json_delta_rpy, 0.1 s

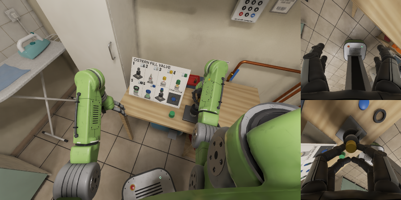R 434 -429 200, 0 0 -100, -99 -15 0, 22, tips 19 -18 146, 18 20 146, -18 7 142, -18 -8 142. L 450 89 266, 0 0 -100, 0 -100 0, 126, tips 18 74 147, 18 -74 147, -18 -74 147, -18 74 147. Base. Camera 101 -22 842, 54 -16 -82, -29 -96 0

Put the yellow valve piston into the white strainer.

{"right": {"position": {"x": -0.2, "y": 0.4, "z": 0.4}, "grip": 0.06, "thumb": {"thumb_x": 0.0, "thumb_y": -6.7, "thumb_z": 2.5}, "index": {"index_x": 0.0, "index_y": 9.6, "index_z": 3.2}}}
